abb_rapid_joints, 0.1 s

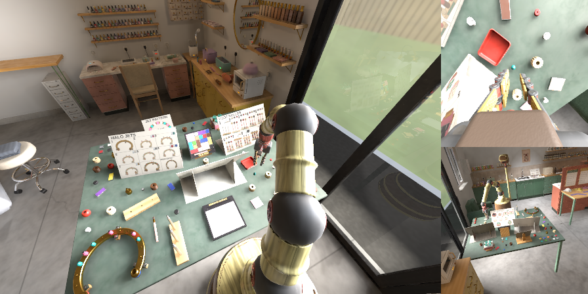R joints 33 24 31 81 0 44 13, 551 -337 136, 0 0 -100, -72 -70 0, 27. Torso joints 277. Base. Camera 52 154 950, 64 -28 -72, -41 -91 0
MoveAbsJ [33.0,24.1,31.1,80.8,0.1,44.0,12.8], vmax, fine, tool0;
g_MoveTo 26.7;
Set_torso [276.9];
Set_base [0.0,0.0,0.0];

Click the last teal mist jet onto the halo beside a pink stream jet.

MoveAbsJ [32.9,27.0,32.9,80.0,0.1,39.5,12.9], vmax, fine, tool0;
Set_base [0.1,0.0,0.0];
